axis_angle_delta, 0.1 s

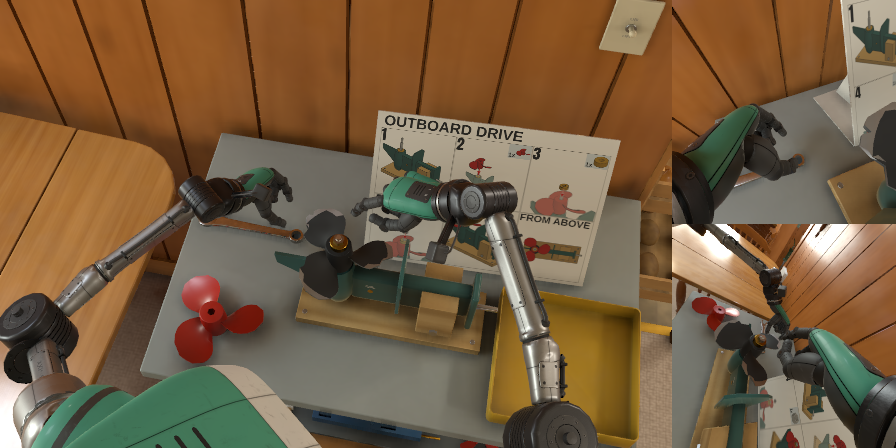R 587 6 270, 2 17 -99, 14 98 17, 0, tips 33 78 95, 29 110 121, 6 40 64, -10 38 59, -22 37 55. L 636 238 100, 12 -46 -88, -97 -23 -2, 25, tips 15 -19 124, 15 -74 125, 6 -44 74, -10 -40 66, -21 -39 59. Base. Camera -72 -208 1417, 47 22 -86, 42 -91 -1

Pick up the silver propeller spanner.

right position: 0.0 0.0 0.0; thumb: -0.1 0.1 0.0; index: 0.0 0.0 0.0; middle: 0.0 0.0 -0.1; ring: 0.0 0.0 0.0; little: 0.1 0.0 0.0
left position: 0.1 -0.8 -3.5; rotation: 0.51 0.41 0.76 0.6; gripper: 2.5; thumb: 0.0 0.0 0.0; index: 0.0 0.0 0.0; middle: -0.1 0.0 0.0; ring: -0.1 0.0 0.0; little: 0.0 0.0 0.0
base: 0.0 0.0 0.0
